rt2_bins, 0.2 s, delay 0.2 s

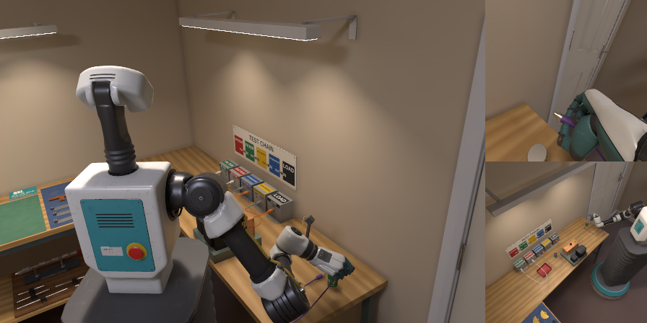R 252 -565 105, 24 -42 -87, -53 -81 24, 3, tips 18 34 106, 18 58 108, 7 45 63, -10 43 56, -22 42 51. Base. Camera -785 -369 997, 90 10 -41, 8 -99 -6

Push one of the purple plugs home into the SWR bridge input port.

0 139 136 163 111 114 129 255 128 130 127 128 127 127 128 128 128 128 128 128 128 128 128 128 128 128
